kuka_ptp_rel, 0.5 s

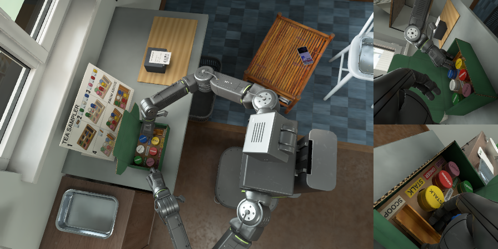R joints 70 28 -73 74 86 -68 -52, 592 -86 864, 16 -17 -97, 2 98 -17, 28, tips 12 18 104, 20 58 106, 5 58 106, -8 36 47, -18 35 43. L joints 58 64 -52 129 67 -55 -14, 489 160 1004, 49 4 -87, -34 93 -15, 46, tips 13 -10 104, 20 -69 105, 5 -69 105, -9 -34 56, -18 -33 50. Torso joints 683. Base. Camera 222 199 2095, 15 -27 -95, -98 -19 -10

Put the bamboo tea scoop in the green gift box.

R: PTP_REL {A1 1.34, A2 0.19, A3 0.61, A4 1.02, A5 0.38, A6 -1.59, A7 1.17}
R: GRIP(31.1)
L: GRIP(46.4)
